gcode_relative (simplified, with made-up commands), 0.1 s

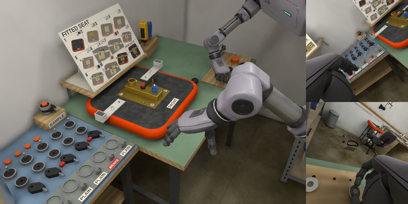R 62 -345 12, -2 3 -100, -24 97 3, 10, tips 16 27 108, 22 60 110, 5 44 68, -12 41 60, -27 39 55. L 475 325 325, 6 6 -100, -74 67 0, 96, tips 15 12 123, 26 -105 124, 5 -106 125, -16 -106 122, -40 -102 103. Base. Camera 677 828 893, -15 -77 -62, -98 21 -3

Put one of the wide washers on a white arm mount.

T1 G91 G1 X15.4 Y3.4 Z12.0 A-0.1 B-0.1 C-2.3 S0.0
